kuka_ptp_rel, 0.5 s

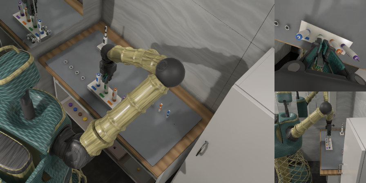R joints 139 26 42 126 120 52 -99, 569 -73 179, 1 0 -100, -19 -98 0, 4. Torso joints 576. Base. Camera -406 -568 1688, 54 17 -82, 47 -88 13

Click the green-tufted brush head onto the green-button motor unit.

PTP_REL {A1 0.05, A2 0.05, A3 -0.02, A4 0.08, A5 -0.08, A6 -0.08, A7 0.06}
GRIP(33.0)
